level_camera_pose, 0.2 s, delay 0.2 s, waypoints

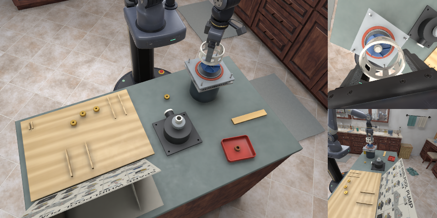R 211 657 715, -1 100 -1, -37 -1 -93, 93. Base. Camera 1782, 3 83 55, 100 -3 0
R553664429499600499463499407093 B500500500

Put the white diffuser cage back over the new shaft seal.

R556666431500600500465500406089
